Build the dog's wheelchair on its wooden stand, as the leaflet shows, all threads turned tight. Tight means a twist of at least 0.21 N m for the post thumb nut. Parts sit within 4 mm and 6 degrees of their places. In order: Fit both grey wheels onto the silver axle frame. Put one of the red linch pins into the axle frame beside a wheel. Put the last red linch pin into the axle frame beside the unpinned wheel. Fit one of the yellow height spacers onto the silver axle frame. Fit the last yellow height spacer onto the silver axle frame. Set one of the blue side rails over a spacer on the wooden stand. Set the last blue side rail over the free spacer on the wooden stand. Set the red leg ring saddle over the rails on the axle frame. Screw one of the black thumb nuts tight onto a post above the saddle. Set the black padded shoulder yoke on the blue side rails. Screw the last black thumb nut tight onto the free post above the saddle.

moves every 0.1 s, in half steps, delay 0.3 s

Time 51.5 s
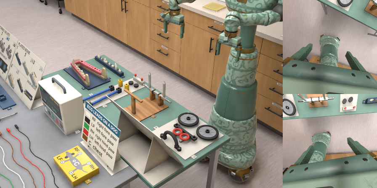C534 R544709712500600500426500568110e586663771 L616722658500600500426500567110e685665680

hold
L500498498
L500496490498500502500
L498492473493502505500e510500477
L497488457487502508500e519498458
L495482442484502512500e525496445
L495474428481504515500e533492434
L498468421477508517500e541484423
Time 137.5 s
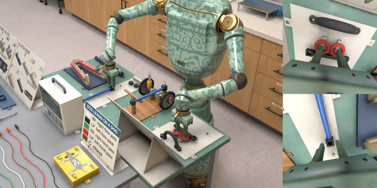C534 R447791700501600499439501579037e458701762 L549793583500600500437500578043e617723601

hold
hold
hold
L502498500500500500460
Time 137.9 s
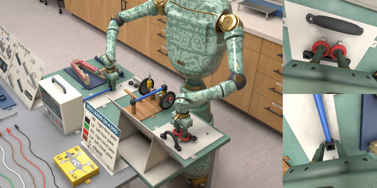C534 R447796700500600500439501579037e458704760 L549796583500600501437500578043e616724602

L502498500500500500460
L500500500500500500460
L500500500
hold
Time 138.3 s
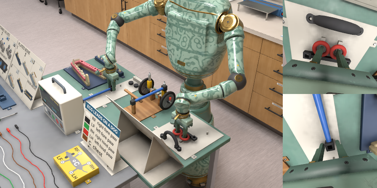C534 R447796700500600499439501579037e458704760 L549796583500600500437500578031e616724602

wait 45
R500500500500500500463
hold
hold
hold
hold
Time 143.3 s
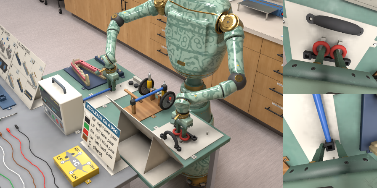C534 R447796700500600499439501579025e458704760 L549796583500600500437500578030e616724602

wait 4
R502470500 L500472502
R507438497 L499440504
R527410484 L496406515
R553400470 L492386527
R569398462 L489378531
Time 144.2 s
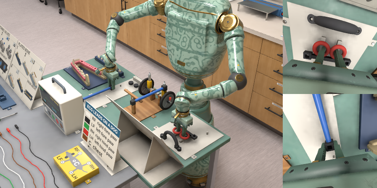C534 R447792700500600500439501579025e458703761 L549792583500600500437500578030e617723602

R574398457 L489378533
R576400455 L489388533
R580404456 L492406527
R592414458e487458441 L493432519
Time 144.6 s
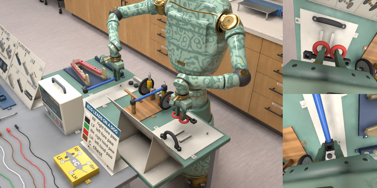C534 R459771694500600499439500579025e456695763 L547768589500600500437500578030e619715596

R604428460e491462430 L496458512
R615450466 L499480506
R622470471 L500492502
R615486476
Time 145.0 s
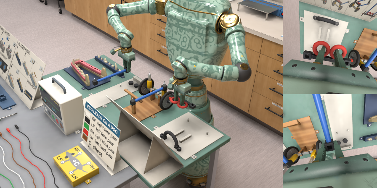C534 R474754686500600500439500579025e453687754 L545751594500600500437500578030e616705591

R598498479
R565512486
R533518493
R512514498
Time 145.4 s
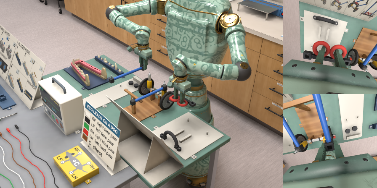C534 R501747679500600500438500579025e454683735 L545749594500600501437500578030e616703591

hold
hold
hold
hold
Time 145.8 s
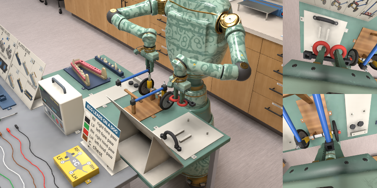C534 R508750677500600500438500579025e456685726 L545749594500600501437500578030e616703591

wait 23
R500500500
R500502500
R500504500
R502506500
R502508500
R500508500
R500508502
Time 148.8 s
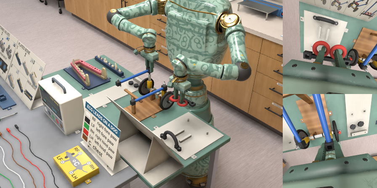C534 R508750677500600500438500579025e456685727 L545749594500600501437500578030e616703591

R500510502
R502510500
R502508500
R500508500
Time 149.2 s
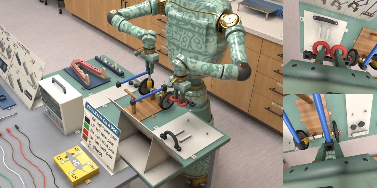C534 R508752677500600500438500579025e457687727 L545749594500600501437500578030e616703591

R500508502
R500506502
hold
R500500500
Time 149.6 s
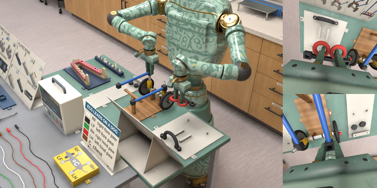C534 R508755677500600500438500579025e457688727 L545749594500600501437500578030e616703591

hold
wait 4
R502512500
R502528502
R502536502
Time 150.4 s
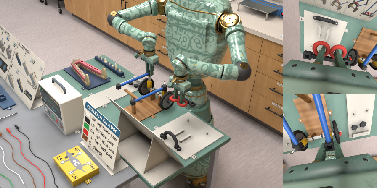C534 R508756677500600500438500579025e457689727 L545749594500600501437500578030e616703591

R500534500
R502526500
R502516502
R502508502
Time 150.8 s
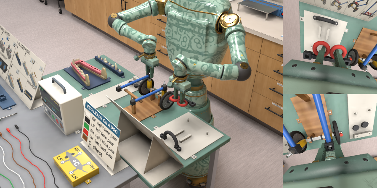C534 R508761677500600500438500579025e458693727 L545749594500600501437500578030e616703591

hold
hold
R500498500
hold
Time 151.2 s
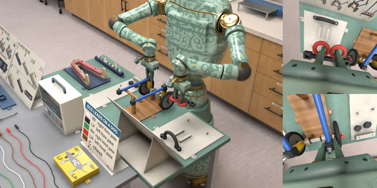C534 R508765677500600500438500579025e458696727 L545749594500600501437500578030e616703591

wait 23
R500498500500502500500
hold
hold
hold
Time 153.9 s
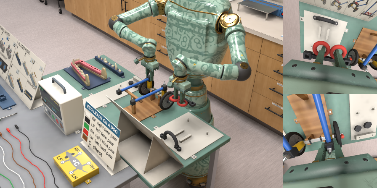C534 R508765677500600500438500579025e458696727 L545749594500600501437500578030e616703591

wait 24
R500500500500500500510 L488498524
R502496500500500500508 L475498553
R502478502500498500500 L461498581
R499454504500494500509 L449498601e429508511
R492428511500484500500 L446498611e418510517
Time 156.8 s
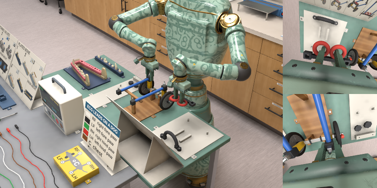C534 R508765677501600500439500579035e458695727 L544749596500600501437499577030e615703591

R485418520500470500500e484452526 L446496613e413504523
R473454540500446500500 L448496613e410500530
R463504557500426500500 L448498613e409500538
R460536560500418500500 L446498613e408500546
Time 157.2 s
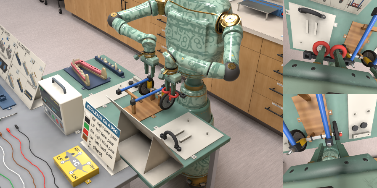C534 R507756678501600500434500576042e456689728 L533749616501600500437500577030e600704593

R463550555502416500500 L446498609e411498553
R468560546502416502500 L454502598502500500500e422502554
R471568540500416502500 L463508581e439506551
R473572540500414500500 L476516551e466514537
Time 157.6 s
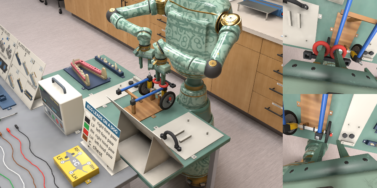C534 R501752686501600500410501543042e454690743 L523749637501600500437500577030e580704601

R473572540500414500500 L488520524
R476572539500416500500 L499514508
R476570537498416502500
R476568535498422502500
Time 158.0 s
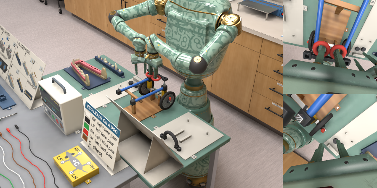C534 R493768697500600501404501473042e456698757 L513751657501600501437500577030e567705611

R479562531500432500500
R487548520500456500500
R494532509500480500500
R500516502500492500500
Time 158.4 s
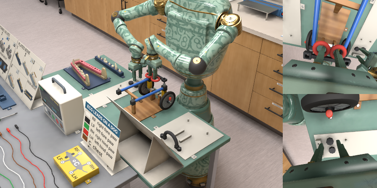C534 R488783705500600500436500423042e459703766 L513753658501600501437500577030e567707612

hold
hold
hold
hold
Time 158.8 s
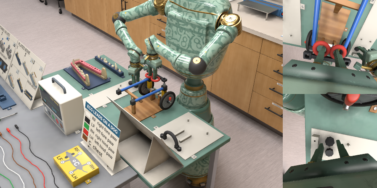C534 R486791708500600500454501411042e460705767 L513753658501600501437500577030e567707612

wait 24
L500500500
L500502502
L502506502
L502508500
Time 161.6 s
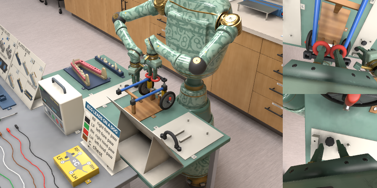C534 R486791708500600500454500411042e460705767 L513753658501600501437500577030e567707612

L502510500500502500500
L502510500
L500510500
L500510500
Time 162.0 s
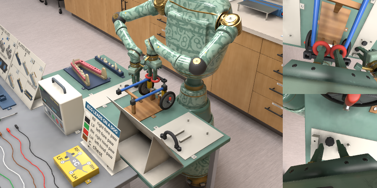C534 R486791708500600500454500411042e460705767 L513754658501600501437500578030e567708612

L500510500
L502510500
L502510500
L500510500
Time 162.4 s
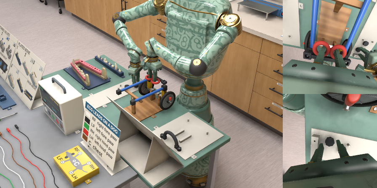C534 R486791708500600500454500411042e460705767 L513757658501600501437500578030e567709613

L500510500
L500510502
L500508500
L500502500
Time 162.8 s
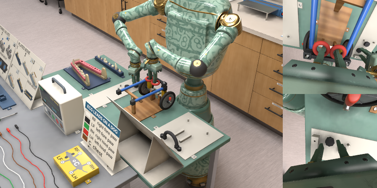C534 R486791708500600500454500411042e460705767 L513759658501600501437500578030e568711613

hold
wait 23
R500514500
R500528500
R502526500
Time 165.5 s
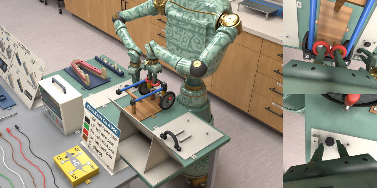C534 R486791708500600500454500411042e460705767 L513760658501600501437500578030e568712614

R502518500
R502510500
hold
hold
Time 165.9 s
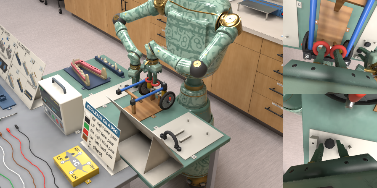C534 R486795708500600501454501411042e461707766 L513760658501600501437500578030e568712614

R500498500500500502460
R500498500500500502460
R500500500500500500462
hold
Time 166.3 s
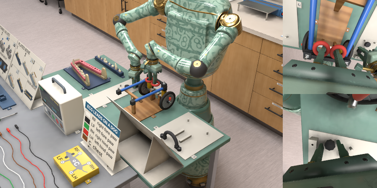C534 R486797708500600500454500411042e461708766 L513760658501600501437500578030e568712614

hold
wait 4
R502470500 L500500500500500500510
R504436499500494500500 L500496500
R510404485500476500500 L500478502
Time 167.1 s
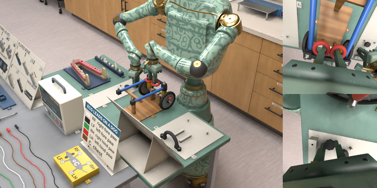C534 R486797708500600500454500411030e461708766 L513760658501600501437500578030e568712614

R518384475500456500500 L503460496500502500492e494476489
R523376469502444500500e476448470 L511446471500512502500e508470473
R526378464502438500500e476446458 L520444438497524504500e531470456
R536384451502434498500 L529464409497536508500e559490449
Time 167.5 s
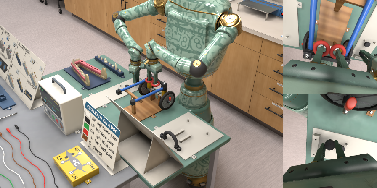C534 R487785707499600500461499408030e459702767 L512759658501600501437500578040e568710613

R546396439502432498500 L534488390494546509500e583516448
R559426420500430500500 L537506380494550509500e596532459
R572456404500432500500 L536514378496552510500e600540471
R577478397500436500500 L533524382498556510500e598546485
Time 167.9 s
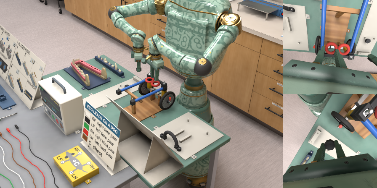C534 R493759699500600500504500400030e455692758 L516748647498600500451499587032e574706605

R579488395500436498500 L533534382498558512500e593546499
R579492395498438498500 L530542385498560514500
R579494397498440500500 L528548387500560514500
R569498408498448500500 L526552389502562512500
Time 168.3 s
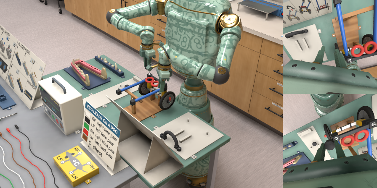C534 R507748680499600501552501415030e456688730 L524751621489599500489498599032e595714599

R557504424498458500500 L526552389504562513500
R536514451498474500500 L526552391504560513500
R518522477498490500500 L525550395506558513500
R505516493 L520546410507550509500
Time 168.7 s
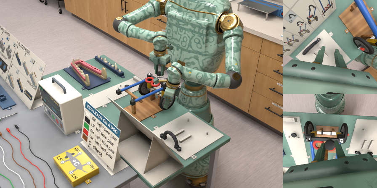C534 R523747658500600501583501445030e468690704 L530761596481598508533498594032e610721600

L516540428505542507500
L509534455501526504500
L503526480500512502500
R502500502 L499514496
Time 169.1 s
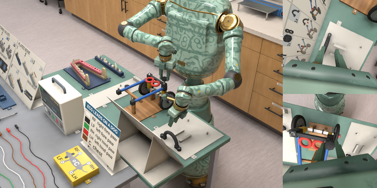C534 R528750651500600500589501455030e474693698 L536771574479595522569498572032e608721600

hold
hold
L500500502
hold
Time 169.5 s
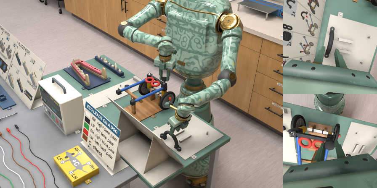C534 R528750651500600500589500455030e474694698 L538777567480595526578499563032e603719600

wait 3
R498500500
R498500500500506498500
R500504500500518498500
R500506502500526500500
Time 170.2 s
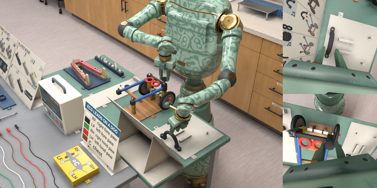C534 R528750651500600500589500455030e474694698 L537777567480595525578499563032e603719601

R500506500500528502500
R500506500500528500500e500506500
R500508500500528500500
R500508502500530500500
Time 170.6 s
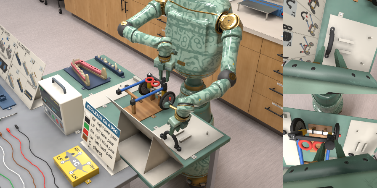C534 R528751651500600501583500445030e474694698 L537777567480595525578499563032e603719601

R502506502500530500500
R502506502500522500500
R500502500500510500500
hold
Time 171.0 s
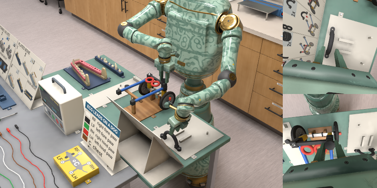C534 R528753651500600501572500430030e474694698 L537777567480595525578499563032e603720600

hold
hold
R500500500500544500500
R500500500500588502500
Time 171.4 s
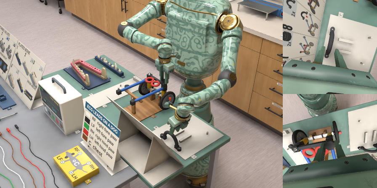C534 R528753651500600501562500421030e474694698 L537777567480595525578499563032e603720600

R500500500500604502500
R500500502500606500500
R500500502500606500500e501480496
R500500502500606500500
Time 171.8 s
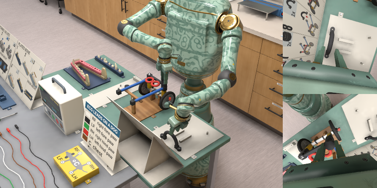C534 R528754651500600501525501403030e474691697 L537777567480595525578499563032e603720600

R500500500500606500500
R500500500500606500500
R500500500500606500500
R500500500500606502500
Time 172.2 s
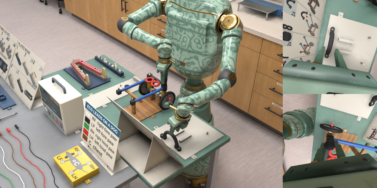C534 R528754651500600500457500410030e474686696 L537777567480595526578499563032e603719600

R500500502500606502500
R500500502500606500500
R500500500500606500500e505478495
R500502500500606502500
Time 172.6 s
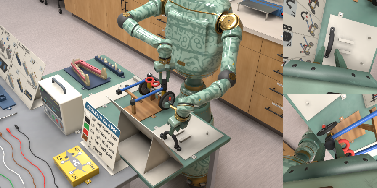C534 R528754651500600501403500477030e475679695 L537777567480595525578499563032e603720600

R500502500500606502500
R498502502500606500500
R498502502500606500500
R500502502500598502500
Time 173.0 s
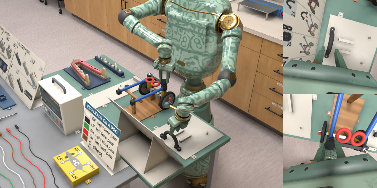C534 R528754651500600500415500553030e476673693 L537777568480595525578499563032e603720600

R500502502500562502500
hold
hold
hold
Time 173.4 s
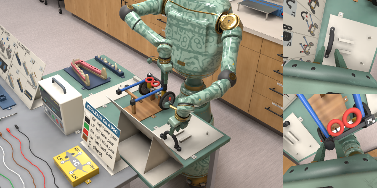C534 R528754651500600500472500596030e478667692 L537777567480595525578499563032e603720600

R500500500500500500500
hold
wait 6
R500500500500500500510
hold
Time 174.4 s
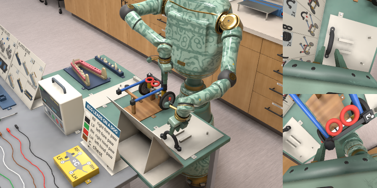C534 R528754651500600500477500597030e479666691 L537777567480595525578499563032e603720600

hold
hold
R502498502500488500500
R500500502500448500500
R500500502500408500500
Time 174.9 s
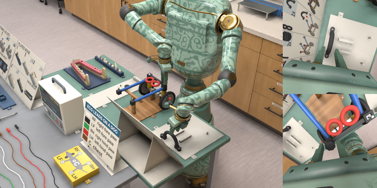C534 R528754651500600500477500597040e479666691 L537777567480595525578499563032e603720600

R500500502500390500500
R500500500500388500500
R500500500500388500500
R500500500500388500500e491536509
